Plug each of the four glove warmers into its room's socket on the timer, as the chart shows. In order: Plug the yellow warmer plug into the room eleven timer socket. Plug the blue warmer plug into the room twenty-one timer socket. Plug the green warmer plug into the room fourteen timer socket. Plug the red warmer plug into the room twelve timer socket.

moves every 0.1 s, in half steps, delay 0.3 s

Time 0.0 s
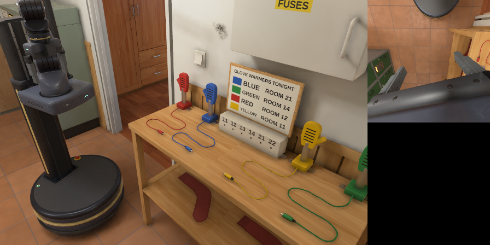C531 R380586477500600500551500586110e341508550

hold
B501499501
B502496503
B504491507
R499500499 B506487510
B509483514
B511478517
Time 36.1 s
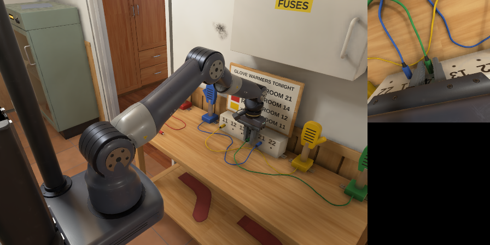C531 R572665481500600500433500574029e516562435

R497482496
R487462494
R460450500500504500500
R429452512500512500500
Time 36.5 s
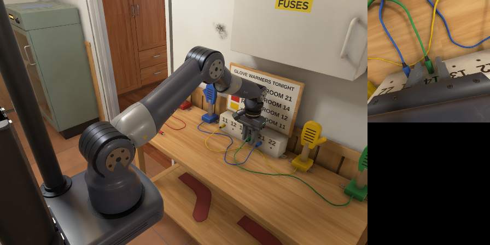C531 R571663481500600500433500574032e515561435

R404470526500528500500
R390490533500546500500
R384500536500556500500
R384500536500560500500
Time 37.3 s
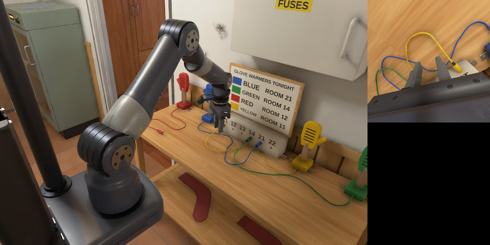C531 R530656493500600500487500599032e494542440

R386500537502564501500
R387500535500562500500
R387502535500562500500
R388504536502560501500
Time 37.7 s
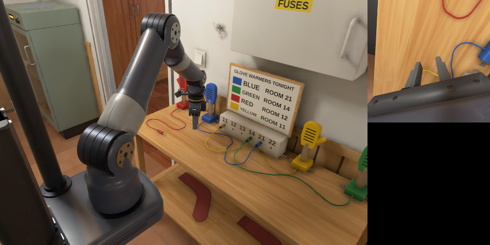C531 R508656501500600500528500596032e481538445

R392512534502552501500
R400522531502542501500
R429524523500526500500
R455520514
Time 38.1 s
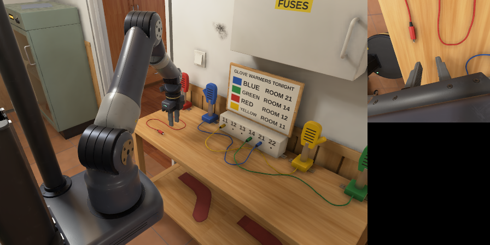C531 R483658509501600500566500575032e468539450

R480510504
R494502499502500501500
R501498498
hold
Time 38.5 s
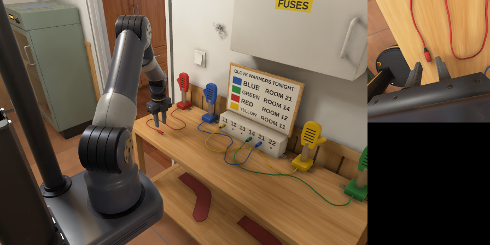C531 R472662512501600499574500567032e462542454

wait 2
R501508498
R501520498
R500536496
R500546496
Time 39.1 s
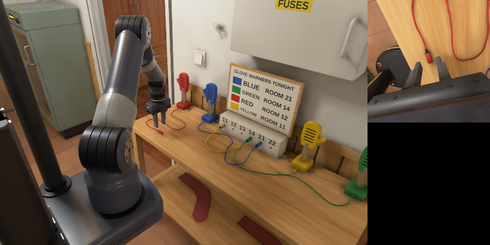C531 R472663512501600500574500567032e463542454

R500540496
R500526496
R499512497
hold
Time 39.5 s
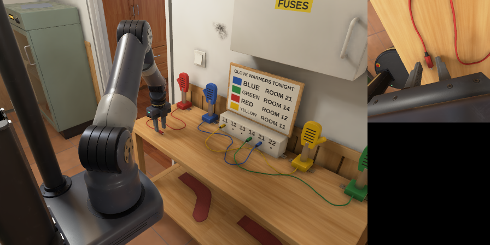C531 R472671512500600500574500567032e463548458

hold
R501498498500500500468
hold
hold
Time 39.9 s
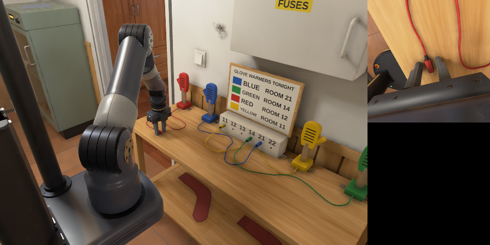C531 R472673512500600500574500567032e463549458

hold
hold
hold
hold
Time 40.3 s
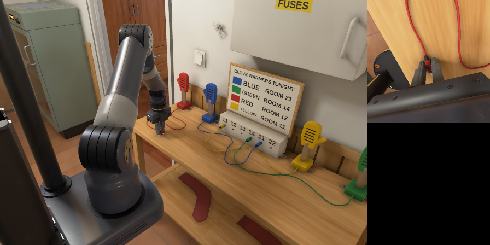C531 R472673512500600500574500567013e463549458

hold
R499480497
R504460497499498502500
R523440489499486502500
R549432482502472501500
R576452473502454501500
R595480466500438500500
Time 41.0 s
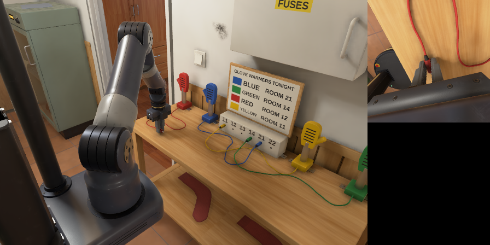C531 R473668512500600500573500569013e464544455

R603496464498432499500
R605498463500430500500
R605500463500432500500
R607500464501430498500
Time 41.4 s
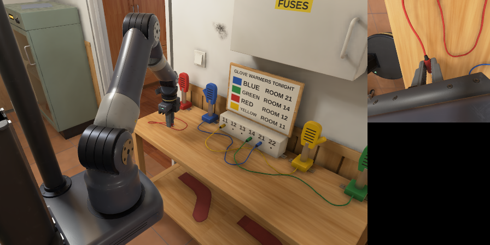C531 R490660506499600500542500591013e474540449

R605500463501428498500
R605502463500428500500
R605504467500430500500
R605504476501434498500
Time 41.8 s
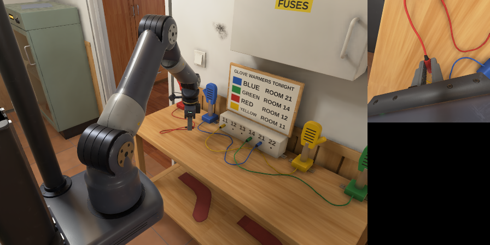C531 R513660499500600500492500600013e487541445

R601512499501444498500
R592520521500460500500
R568522529500478500500
R541516525
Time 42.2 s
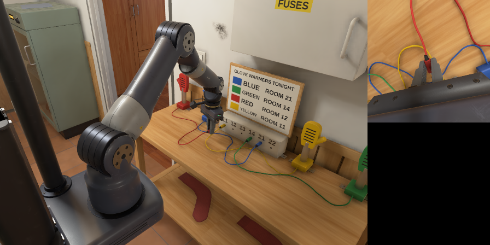C531 R537661493500600500444500583013e499548442

R517506515
hold
hold
hold
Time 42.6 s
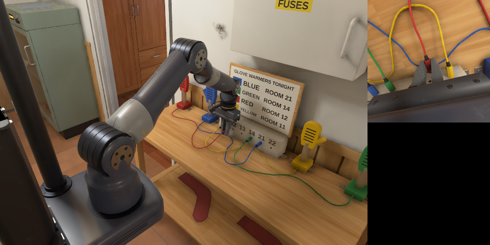C531 R549666499499600500433500574013e504559445

R502498496
R505498494
R510498494
R510498494
R510498494
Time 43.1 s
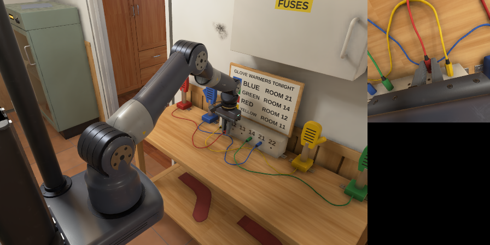C531 R550666499500600500433500575013e505559445

R510498498
R508498502
R507498504
R507500504
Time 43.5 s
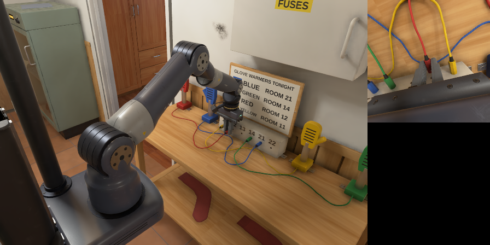C531 R552665498499600500433500574013e506560444

R507500504
R508500506
R510500507501500498500
R512500508
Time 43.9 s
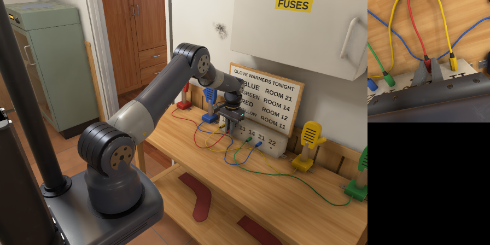C531 R553665499499600500433500574013e506562445

R512500508
R513500511
R514502512
hold
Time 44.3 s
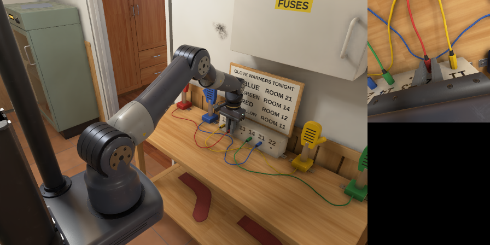C531 R554665500499600499433500574013e507563445

R507502504
R502502501
R499500497
hold
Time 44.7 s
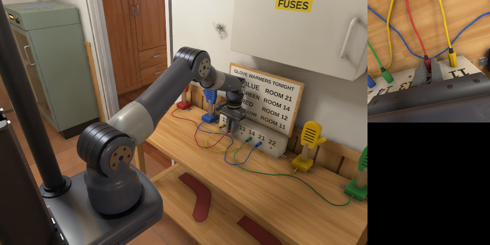C531 R555665500499600499433500574013e507564446

R499500497
hold
hold
hold
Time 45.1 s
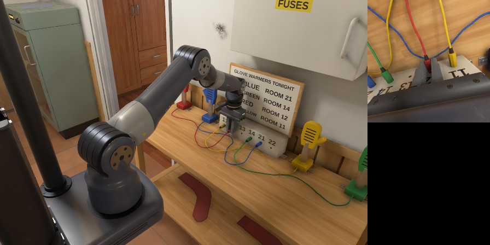C531 R555665501500600500433500574013e507563445

R497500496
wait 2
R497500496499500502519
hold
R497500496500500500500
hold
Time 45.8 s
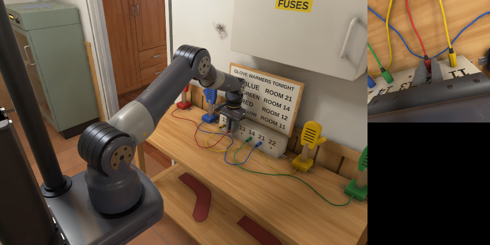C531 R555665501500600500433500574013e507563445

hold
hold
hold
hold
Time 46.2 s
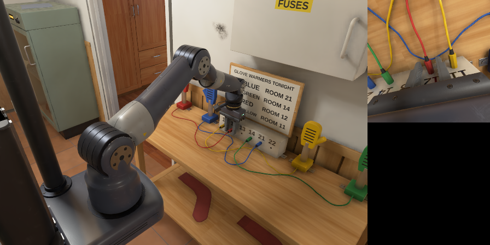C531 R555666500500600500433500574032e507563445

R497482496
R493460492
R482432482
R468414471500500500540
R446418451500500500540
R428434433500500500540
R422448428500500500540
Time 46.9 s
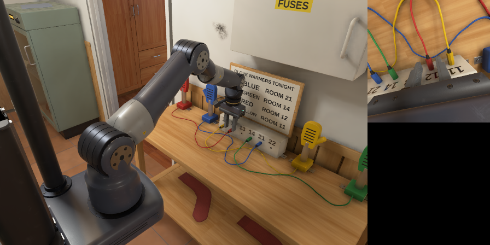C531 R552655498500600500433500574032e503551441

R425456434499500502540
R442468449499500502540
R463480466497500501540
R482490482
